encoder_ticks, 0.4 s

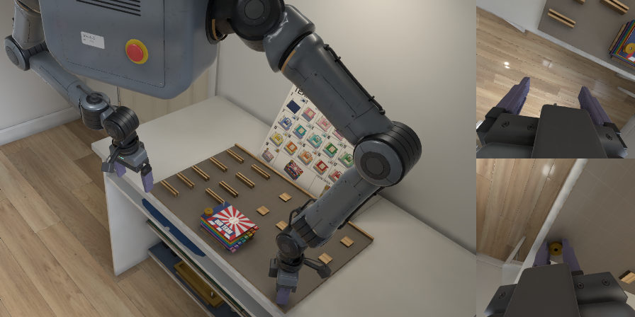R joints -36 62 -49 96 -2 -28 -31, 5 -402 24, 1 0 -100, 97 25 1, 26. L joints 24 38 -114 124 12 -82 85, 93 84 165, 17 -3 -99, -22 -98 0, 94. Torso joints 719. Base. Camera -803 -502 1053, 76 24 -60, 36 -93 8
1638,2758,1495,3142,2029,1730,1690,26,2319,2479,753,3458,2180,1116,3010,94,719,0,0,2048

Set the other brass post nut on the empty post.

1599,2828,1502,3233,2046,1702,1718,0,2318,2479,754,3458,2180,1116,3010,94,719,0,0,2048
